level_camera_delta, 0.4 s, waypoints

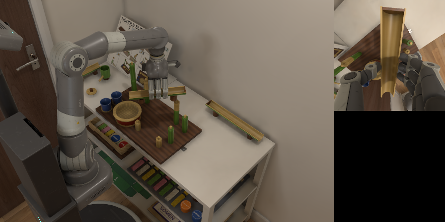R -45 1105 1214, 0 100 -5, 10 -5 -99, 42, tips 0 -33 175, 30 32 178, 0 33 178, -30 33 178. Base. Camera 1371, 0 71 70, 100 0 0

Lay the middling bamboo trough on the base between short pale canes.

R476501465500550501485t500514496i500491498m500490498r500491498 B500500500
